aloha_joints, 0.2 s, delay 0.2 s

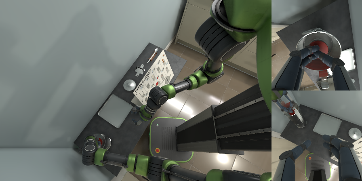R joints -29 -29 133 24 -58 102, 373 -57 1082, 58 0 -82, 0 -100 0, 31, tips 0 -24 145, 12 24 147, -12 24 147. L joints -7 19 70 34 -66 120, 613 105 957, 1 0 -100, 52 -86 0, 0, tips 0 0 142, 12 -2 144, -12 -1 143. Torso joints 823. Base. Camera 316 123 1937, 6 -38 -92, -100 -5 -4
[-0.114, 0.336, 1.213, 0.587, -1.147, 2.091, 0.00, 0.000, 0.000, 0.142, 0.012, -0.002, 0.144, -0.012, -0.001, 0.143, -0.511, -0.510, 2.321, 0.417, -1.013, 1.781, 0.24, 0.000, -0.024, 0.145, 0.012, 0.024, 0.147, -0.012, 0.024, 0.147, 0.823, 0.000, 0.000, 0.000]

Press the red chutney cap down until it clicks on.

[-0.115, 0.323, 1.267, 0.576, -1.183, 2.117, 0.00, 0.000, -0.019, 0.129, 0.012, 0.014, 0.136, -0.012, 0.016, 0.135, -0.516, -0.514, 2.327, 0.412, -1.012, 1.786, 0.24, 0.000, -0.024, 0.146, 0.012, 0.023, 0.147, -0.012, 0.023, 0.147, 0.823, 0.000, 0.000, -0.001]
